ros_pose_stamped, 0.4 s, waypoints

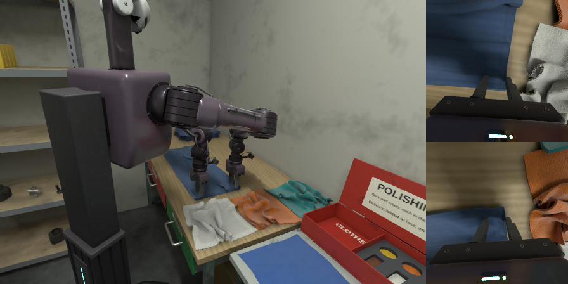R 522 -175 851, 0 0 -100, -51 -86 0, 38. L 355 -75 849, -1 1 -100, -51 -86 0, 38. Base. Camera -385 -614 1441, 79 50 -34, 55 -84 3
right_pose: {position: {x: 0.5216, y: -0.1751, z: 0.8506}, orientation: {x: 0.964, y: -0.266, z: -0.002, w: 0.001}}
right_gripper: {position: 0.0384}
left_pose: {position: {x: 0.3550, y: -0.0750, z: 0.8493}, orientation: {x: -0.965, y: 0.262, z: 0.004, w: 0.002}}
left_gripper: {position: 0.0383}
base: {forward: 0.0000, left: 0.0000, turn_left: 0.000}

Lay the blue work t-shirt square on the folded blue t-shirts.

right_pose: {position: {x: 0.5216, y: -0.1751, z: 0.8466}, orientation: {x: 0.964, y: -0.266, z: -0.002, w: 0.000}}
left_pose: {position: {x: 0.3548, y: -0.0755, z: 0.8481}, orientation: {x: -0.965, y: 0.262, z: 0.000, w: 0.001}}
base: {forward: 0.0002, left: 0.0004, turn_left: 0.000}
